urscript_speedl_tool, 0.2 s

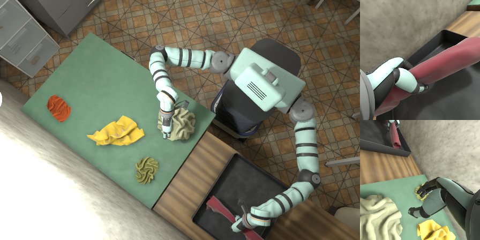R -62 1082 227, 0 100 0, -17 0 -98, 40, tips 13 13 104, 18 66 105, 4 66 105. L 233 1197 -181, -7 98 18, 56 -11 82, 2, tips 11 -25 104, 15 -41 105, 3 -38 103. Base. Camera 1245, -1 97 25, 100 1 0

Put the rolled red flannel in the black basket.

speedl(in_tool([0.000, 0.000, 0.000, 0.00, 0.00, 0.00]), a=5) # right
rq_move(127) # right
set_thumb([0.000, 0.000, 0.000]) # right
set_index([0.000, 0.000, 0.000]) # right
set_middle([0.000, 0.000, 0.000]) # right
speedl(in_tool([-0.009, 0.011, 0.047, -0.49, -0.02, -0.12]), a=5) # left
rq_move(255) # left
set_thumb([0.000, 0.000, 0.000]) # left
set_index([0.000, 0.000, 0.000]) # left
set_middle([0.000, 0.000, 0.000]) # left
set_base([0.000, 0.000, 0.00])
